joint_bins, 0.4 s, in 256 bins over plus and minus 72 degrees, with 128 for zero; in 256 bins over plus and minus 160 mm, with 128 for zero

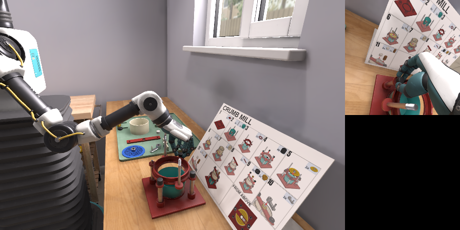R joints 30 18 86 5 -80 17, 579 -385 118, 1 0 -100, 94 -35 1, 11, tips 14 32 124, 23 58 125, 6 58 125, -10 43 56, -22 42 51. Torso joints 370. Base. Camera 365 -925 490, 29 89 -36, 95 -31 1

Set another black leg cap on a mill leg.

128 128 127 128 129 128 0 128 128 128 128 128 128 128 128 128 128 128 128 128 128 128 128 128 128 128
